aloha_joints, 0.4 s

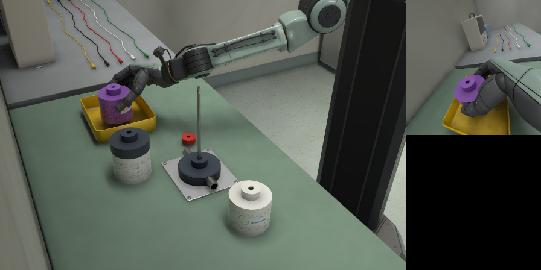R joints 42 14 62 -56 -27 132, 546 -502 901, 74 -34 -58, -42 -91 0, 78, tips 19 7 149, 27 104 150, 5 106 150, -16 101 146. Torso joints 811. Camera 1242 374 1516, -64 -52 -56, -63 78 0
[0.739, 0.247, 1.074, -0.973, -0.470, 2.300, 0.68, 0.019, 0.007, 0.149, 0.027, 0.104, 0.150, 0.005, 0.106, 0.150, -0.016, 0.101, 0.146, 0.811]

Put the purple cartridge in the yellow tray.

[0.739, 0.269, 0.979, -1.102, -0.435, 2.443, 0.55, 0.021, 0.037, 0.146, 0.028, 0.088, 0.149, 0.005, 0.096, 0.149, -0.016, 0.097, 0.146, 0.811]
